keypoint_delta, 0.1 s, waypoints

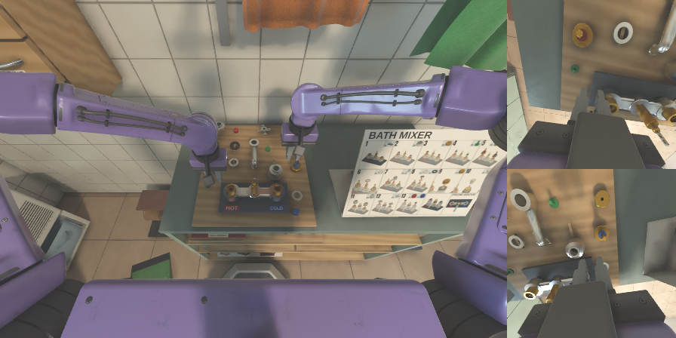R 128 494 371, 0 100 -1, 100 0 0, 18. L -122 524 305, 0 100 0, 100 0 0, 18. Base. Head 0 57. Camera 629, 0 84 54, 100 0 0

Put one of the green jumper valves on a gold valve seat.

R476518539500501503500501503 L463516523500501501500501500 B500500499
